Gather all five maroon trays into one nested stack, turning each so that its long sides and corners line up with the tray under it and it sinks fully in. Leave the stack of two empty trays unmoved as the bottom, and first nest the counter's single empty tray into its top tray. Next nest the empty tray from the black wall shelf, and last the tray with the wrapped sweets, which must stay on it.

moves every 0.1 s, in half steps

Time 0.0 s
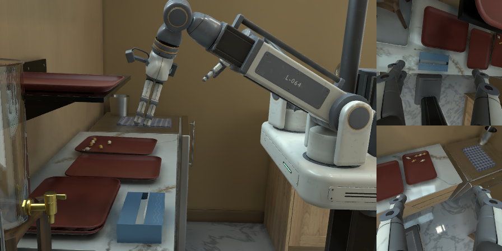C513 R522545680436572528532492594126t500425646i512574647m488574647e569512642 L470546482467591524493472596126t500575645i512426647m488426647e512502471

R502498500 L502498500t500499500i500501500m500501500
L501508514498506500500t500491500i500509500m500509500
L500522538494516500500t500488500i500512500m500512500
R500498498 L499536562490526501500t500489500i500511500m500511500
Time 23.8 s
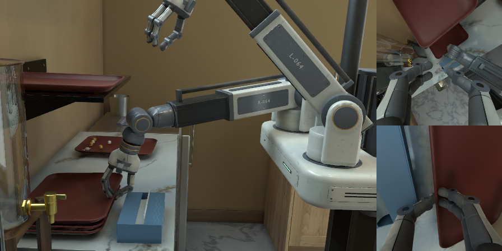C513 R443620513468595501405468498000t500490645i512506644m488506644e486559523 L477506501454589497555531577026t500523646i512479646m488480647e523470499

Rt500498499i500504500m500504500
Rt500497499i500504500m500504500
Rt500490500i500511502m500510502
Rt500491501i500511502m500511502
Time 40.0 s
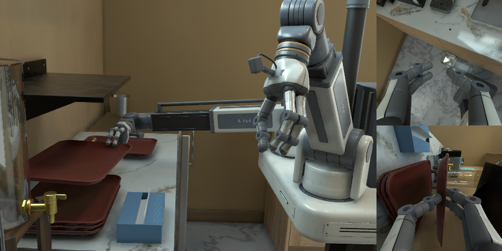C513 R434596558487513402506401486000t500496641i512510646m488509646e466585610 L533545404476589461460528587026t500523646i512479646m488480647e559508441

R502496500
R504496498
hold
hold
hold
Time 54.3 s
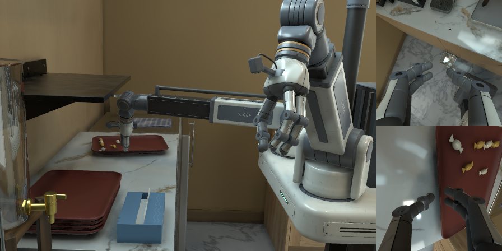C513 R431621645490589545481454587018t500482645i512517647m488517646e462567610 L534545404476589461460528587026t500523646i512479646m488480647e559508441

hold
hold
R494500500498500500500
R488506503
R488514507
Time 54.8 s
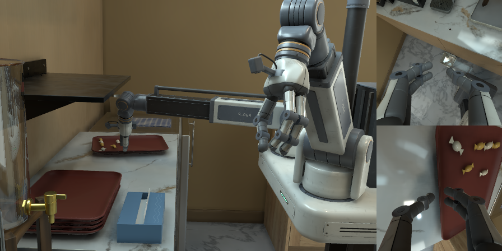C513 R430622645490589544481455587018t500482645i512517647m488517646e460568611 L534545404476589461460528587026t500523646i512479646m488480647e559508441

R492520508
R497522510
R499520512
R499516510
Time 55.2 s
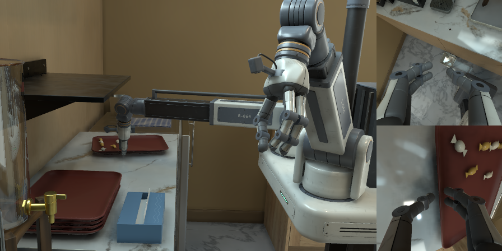C513 R429627647490589544481455587018t500482645i512517647m488517646e459572613 L534545404476589461460528587026t500523646i512479646m488480647e559508441

R500514508
R500510506
R500506504t500502500i500497500m500497500
R500500504t500504499i500497499m500498499
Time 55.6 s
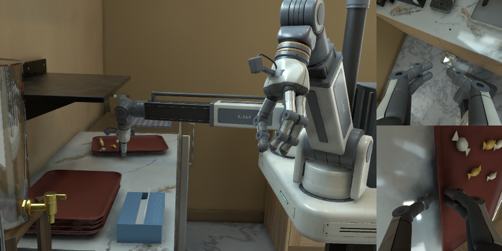C513 R428629648490589544481455587017t500483645i512517647m488517646e458574614 L534545404476589461460528587026t500523646i512479646m488480647e559508441

R500498506t500509497i500493497m500494498
Rt500516493i500487495m500488496
Rt500523488i500481492m500482493
Rt500499503i500500502m500499502
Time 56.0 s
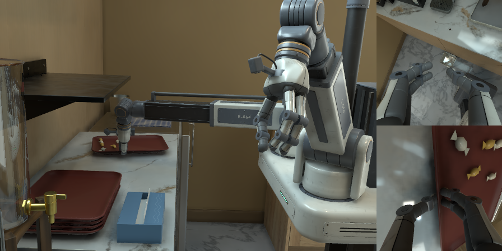C513 R428630649490589544481455587000t500493642i512509644m488509644e458574615 L533545404476589461460528587026t500523646i512479646m488480647e559508441

Rt500499501i500500501m500501501
Rt500509495i500493497m500493497
Rt500521487i500484492m500484492
Ri500484492m500484492
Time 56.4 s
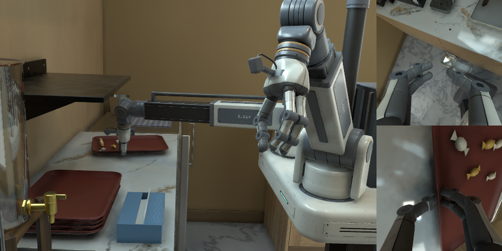C513 R428630649490589544481455587000t500494642i512508644m488508644e458574615 L533545404476589461460528587026t500523646i512479646m488480647e559508441

Rt500520488i500483492m500484492
Rt500520488
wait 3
R502494500508500502500
R502492500518500503500
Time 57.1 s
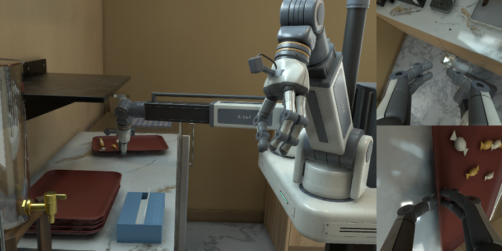C513 R428629649489587548481451585000t500494642i512508644m488508644e458575613 L533545404476589461460528587026t500523646i512479646m488480647e559508441

R502490498524500505500
R502488498530500506500
R502486498534500508500
R502484498536500508500
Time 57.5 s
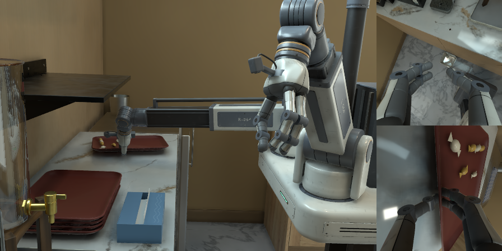C513 R428627649485573567484432571000t500495642i512508645m488508645e461579604 L533545404476589461460528587026t500523646i512479646m488480647e559508441

R502484498536500508500
R502484498536500508500
R502482498536500508500i500482491m500483492
R500484498536500508500
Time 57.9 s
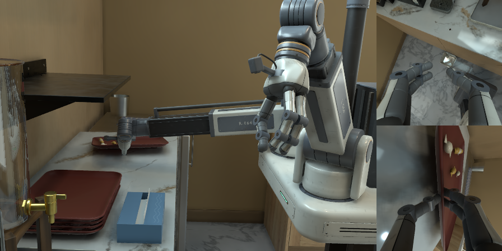C513 R428623650482551584489414550000t500496641i512509645m488509645e464587595 L533545404476589461460528587026t500523646i512479646m488480647e559508441

R500482498537500510500
R502482498536500508500t500517491i500480490m500481490
R504482494536498508500
R503482486534496508500
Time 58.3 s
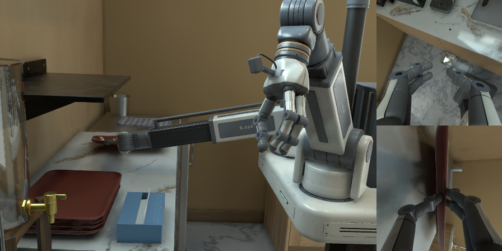C513 R428620649478527594494404526000t500497640i512511647m488510646e465597589 L533545404476589461460528587026t500523646i512479646m488480647e559508441

R504480466526492507500t500514492i500477487m500479488
R507478446520486505500
R512478423514480501500
R513476409508476500500t500513494
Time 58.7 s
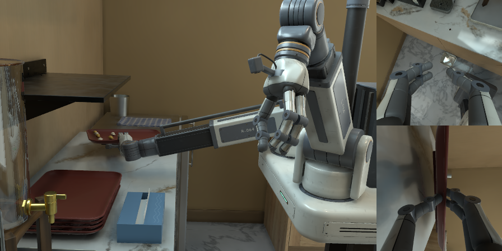C513 R429616635466515593494401514000t500497640i512511647m488510646e472600579 L533545404477589461460528587026t500523646i512479646m488480647e559508441

R513476401506472500500
R513476399504472502500
R512476397504472500500
R512476397504472500500
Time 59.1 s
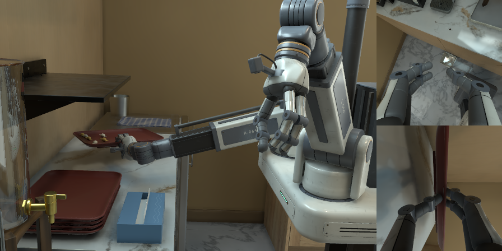C513 R431611612448514584491401511000t500497640i512511647m488510646e486597565 L533545404477589461460528587026t500523646i512479646m488480647e559508441

R515476399504472500500i500476486m500478488
R517474399502472500500
R517474399502470500500t500512495
R517476399504470500500
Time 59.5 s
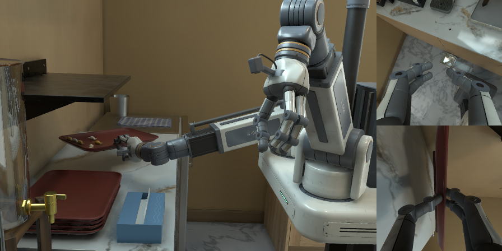C513 R434606590431515570488401509000t500497640i512511647m488510646e499592553 L534545403477589461460528587026t500523646i512479646m488480647e559508441

R515476401504472500500
R515476401502472500500
R517474401502470500500
R517474399502470502500
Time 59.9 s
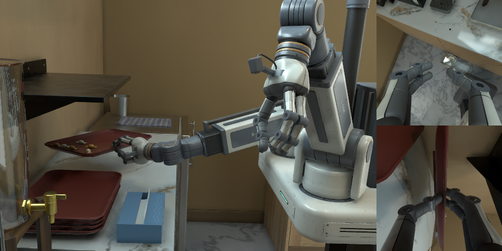C513 R437602567417515554485401506000t500497640i512511647m488510646e510588543 L534545403476589461460528587026t500523646i512479646m488480647e559508441

R517474399502470502500t500511495i500475485m500478487
R517476401502470500500
R517474401502472500500
R515474401502472502500
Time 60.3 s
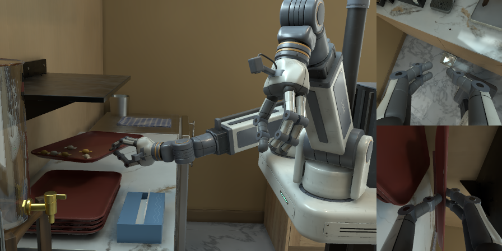C513 R440597544408516535484401502000t500497640i512510647m488510646e518583535 L534545403476589461460528587026t500523646i512479646m488480647e559508441

R515474401502470502500
R515474403502470500500t500511497m500478487
R515474403502472500500
R515474405502472502500
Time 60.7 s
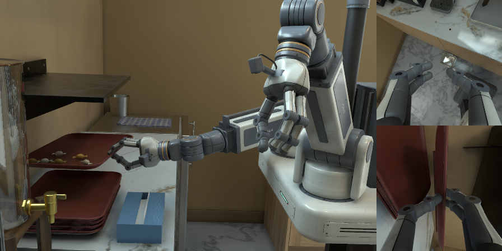C513 R443592522403517514482402498000t500497641i512511647m488510646e523579528 L534545403476589461460528587026t500523646i512479646m488480647e559508441

R513476413502474502500
R512480427500478502500
R507484452500484502500
R504488472500490502500t500510497i500474484m500477486
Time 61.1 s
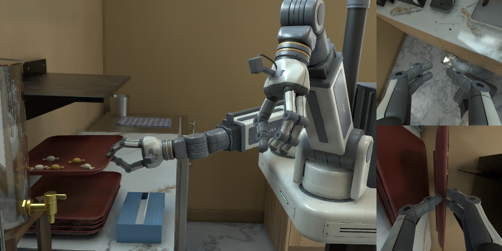C513 R445589508402518500482402495000t500497641i512511647m488510646e525576522 L534545403476589461460528587026t500523646i512479646m488480647e559508441

R503492488
hold
R502496502500500504500
hold
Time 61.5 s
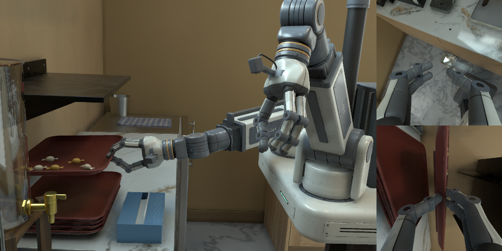C513 R445589506402518499482402495000t500497641i512510647m488510646e526576522 L534545403476589461460528587026t500523646i512479646m488480647e559508441

R500496504500500504500
Rt500509497i500474483
R502496502
R502500500
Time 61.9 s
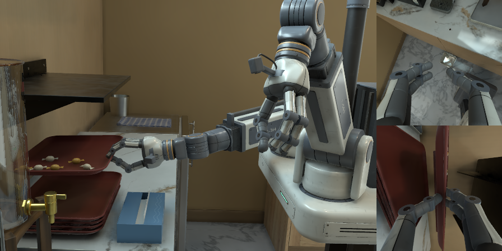C513 R445589506402517499483402495000t500497641i512510646m488510646e526576522 L534545403476589461460528587026t500523646i512479646m488480647e559508441

R502518500500500500500
R504536498502500498500t500508498m500476485
R504546498502500496500
R502548498502500494500
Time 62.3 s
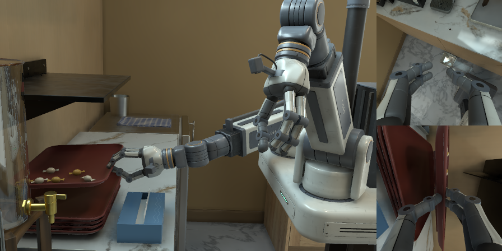C513 R446598506402521499479402495000t500497641i512510646m488510646e525580521 L534545403476589461460528587026t500523646i512479646m488480647e559508441

R500544498500500494500
R500536500500500494500
R500528502502500494500
R498522502502500496500
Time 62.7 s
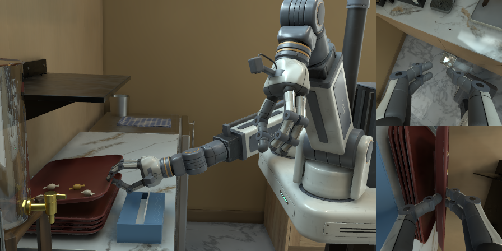C513 R445606505404527499473404494000t500497641i512510646m488510646e524584521 L534545403476589461460528587026t500523646i512479646m488480647e559508441

R498516502500500494500
R498508502499500490500
R498502502501502480500
R498498502502502472500i500473482
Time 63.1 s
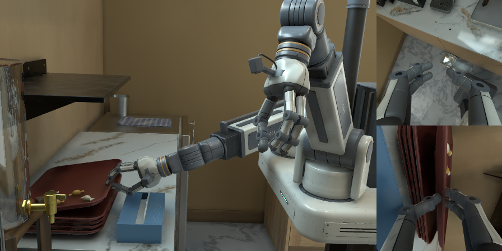C513 R445609506408540500460408495000t500496642i512510646m488509646e522582520 L534545403476589461460528587026t500523646i512479646m488480647e559508441

R498496500502502466500
R498498500500502464500
R498500498500502464500
R498502500502502464500t500511495i500476484m500478486
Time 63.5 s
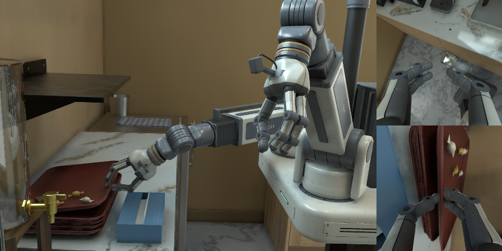C513 R444610506422563502437423495000t500494643i512508645m488508645e514572519 L534545403476589461460528587026t500523646i512479646m488480647e559508441

R498502500502502462500
R498504500502502462500
R498506500500502464500
R498506500500502466500t500514494i500478486m500481488
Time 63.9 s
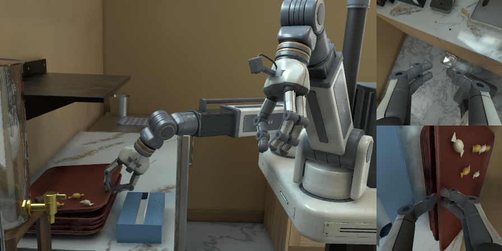C513 R444612505443582503418443496000t500492644i512506643m488506644e502564517 L534545403476589461460528587026t500523646i512479646m488480647e559508441

R498506502501500474500
R498504502501500480500t500513494i500484491m500487492
R500502502499500488500t500505498i500495498m500496499
Rt500500499i500502500m500502501
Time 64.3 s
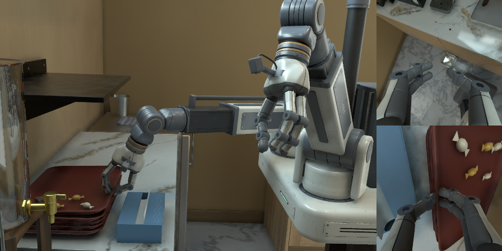C513 R444614505454589503411454496000t500490645i512506643m488505644e494561516 L534545403476589461460528587026t500523646i512479646m488480647e559508441

Rt500499499i500503500m500503501
Rt500498499i500504500m500504500
Rt500497499i500505500m500505500
Rt500491500i500510502m500510501
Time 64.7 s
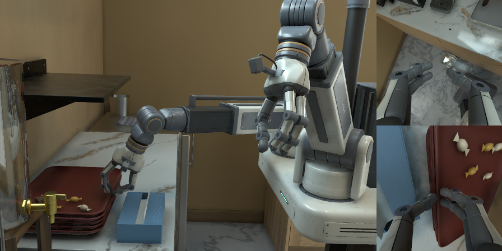C513 R444614506454589503411454496006t500487644i512510643m488510644e494561516 L534545403476589461460528587026t500523646i512479646m488480647e559508441

Rt500491501i500510502m500510502
Ri500508502m500509502
Rt500496501i500505502
Rm500503501
Ri500502501m500502501
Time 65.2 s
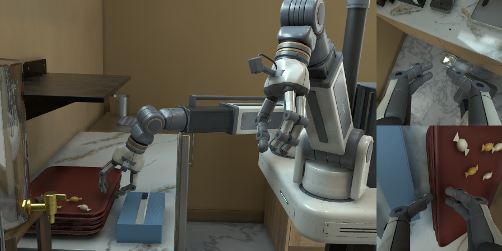C513 R444614506454589503411454496025t500478645i512520646m488520647e494561516 L534545403476589461460528587026t500523646i512479646m488480647e559508441

hold
hold
R510484499
R518468499t500499500i500501500m500501500
R526454499
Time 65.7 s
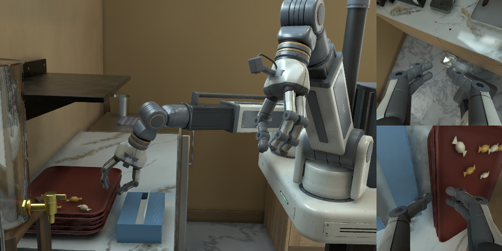C513 R446609505454589503411454496026t500478645i512521647m488521647e496559516 L534545403476589461460528587026t500523646i512479646m488480647e559508441

R532444498502500504500t500496500i500504500m500504500
R546438499502500508500t500495500i500505500m500505500
R556436499501500510500t500496500i500504500m500504500
R564434497501500514500t500492500i500508500m500508500
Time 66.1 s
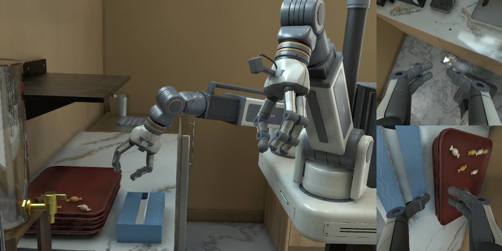C513 R457596505448586504414449495035t500473645i512525647m488525647e507550516 L534545403476589461460528587026t500523646i512479646m488480647e559508441

R566434496501500516500t500496500i500504500m500504500
R564436497499500516500t500490500i500510500m500510500
R558444497499500516500t500497500i500504500m500503500
R544458500499500512500t500492500i500508500m500508500
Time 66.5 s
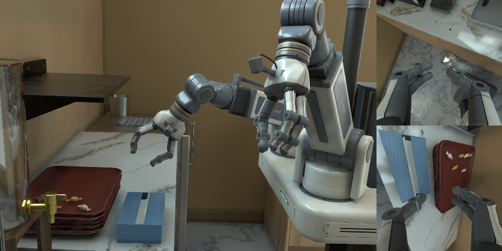C513 R470583504438579503421438495050t500466645i512533647m488533647e524543517 L534545403476589461460528587026t500523646i512479646m488480647e559508441

R526472501498500508500t500495500
R512488499
hold
R500498502
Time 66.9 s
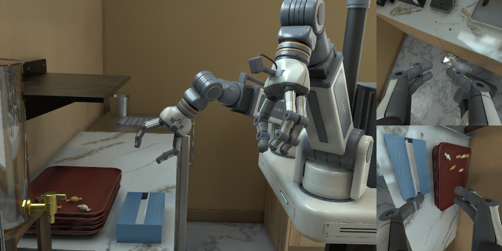C513 R472581504437577503423437495059t500461645i512537647m488538647e529542517 L534545403476589461460528587026t500523646i512479646m488480647e559508441

hold
hold
hold
hold
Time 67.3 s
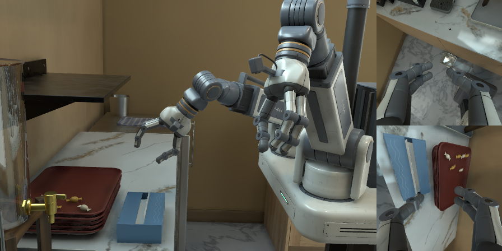C513 R472581504437577503423437495059t500461645i512538647m488538647e529542517 L534545403476589461460528587026t500523646i512479646m488480647e559508441

hold
hold
hold
hold
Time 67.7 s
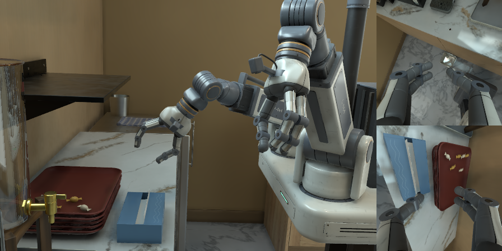C513 R472581504437577503423437495059t500461645i512538647m488538647e529542517 L534545403476589461460528587026t500523646i512479646m488480647e559508441

done
